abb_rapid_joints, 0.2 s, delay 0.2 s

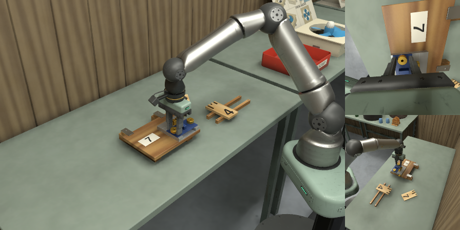R joints 56 37 61 99 -35 65 -18, 538 -116 894, 0 0 -100, 55 -84 0, 35. Torso joints 395. Base. Camera 764 920 1641, -17 -82 -55, -98 21 0
MoveAbsJ [56.0,36.9,60.5,98.8,-34.9,65.4,-18.4], vmax, fine, tool0;
g_MoveTo 35.3;
Set_torso [394.8];
Set_base [0.0,0.0,0.0];

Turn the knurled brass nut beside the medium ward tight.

MoveAbsJ [60.3,43.5,70.3,98.5,-43.3,70.3,-60.3], vmax, fine, tool0;
Set_base [-0.1,0.0,0.0];
